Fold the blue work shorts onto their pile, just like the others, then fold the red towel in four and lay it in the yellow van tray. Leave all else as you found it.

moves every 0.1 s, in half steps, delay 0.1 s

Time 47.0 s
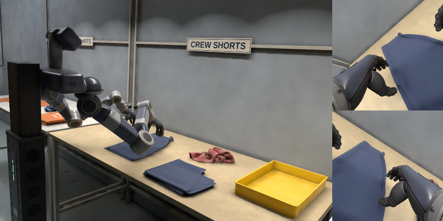C511 R486624668491599513569497572070t515504624i521589625m504589625r487590622l472592608e477604569 L448623705500600500431500427071t515496624i521411625m504410625r487410621l472409609e361609682

hold
hold
hold
hold
R497506500 L500506497499500498500
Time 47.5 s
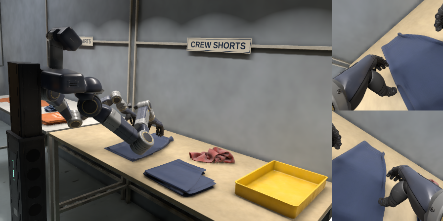C511 R486624668491599513569497572070t515504624i521589625m504589625r487590622l472592608e477604569 L448623704500600500431500427071t515496624i521411625m504410625r487410621l472409609e361609682

R496514501 L502516496497500497500
R495524504 L502526496498500494500
R494530505 L505532496496500493500
R494532505 L505534493495500491500
R494532505 L505534493495500491500
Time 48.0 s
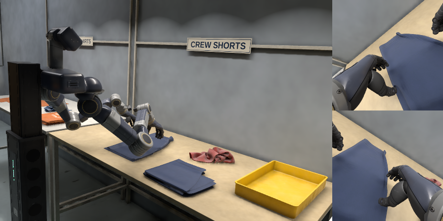C511 R486629669491599513569497572070t515504624i521589625m504589625r487590622l472592608e475607568 L449629704504600498431501427071t515496624i521411625m504410625r487410621l472409609e359613679

R494534505 L503536495495500491500
R495532504 L505536496494500490500
R496534501 L500536497495500491500
R497534500e493508495 L499538498496500493500
R497536500 L499538498
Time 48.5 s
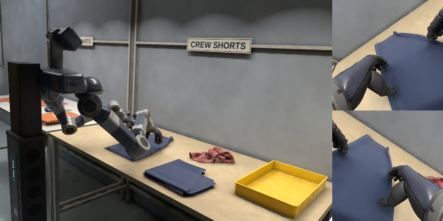C511 R485639670491599513569497572070t515504624i521589625m504589625r487590622l472592608e472610568 L451639703512599493431503427071t515496624i521411625m504410625r487410621l472409609e355619673

R499534498 L499534498
R500528497 L499528498
R499520498 L499520498
R499510498
R499506498
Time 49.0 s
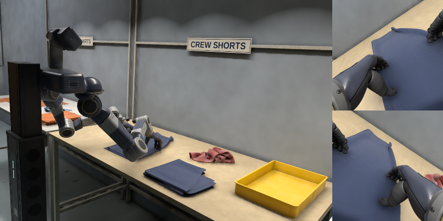C511 R485647671491599514569496572071t515504624i521589625m504589625r487590622l472592608e470613567 L451647703514599492431504427071t515497624i521411625m504411625r487410621l472409609e353621669

Lt500499500
hold
Rt500506500i500494500m500496500r500496500l501494501 L499508498t500494500i500504500m500504500r500505500l500504501
Rt500507500m500495500l501493501 Lt500493500i500505500m500505500r500506500l500505501
Ri500494500r500495500l500493501 Li500505500m500505500l500505500
Rt500507500i500494500m500495500r500495500l500495500 Lt500493500i500505500m500505500r500505500l500504500
